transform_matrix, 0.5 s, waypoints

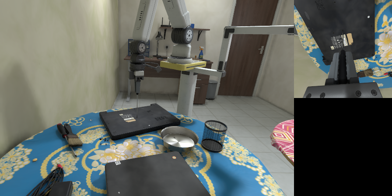R 417 -14 171, 0 1 -100, 45 89 1, 11. Camera 924 524 401, -69 -64 -34, -69 72 4
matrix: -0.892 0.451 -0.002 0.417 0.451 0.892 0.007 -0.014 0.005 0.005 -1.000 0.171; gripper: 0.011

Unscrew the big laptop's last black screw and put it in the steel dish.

matrix: -0.871 -0.491 -0.003 0.417 -0.491 0.871 0.003 -0.013 0.001 0.004 -1.000 0.168; gripper: 0.000
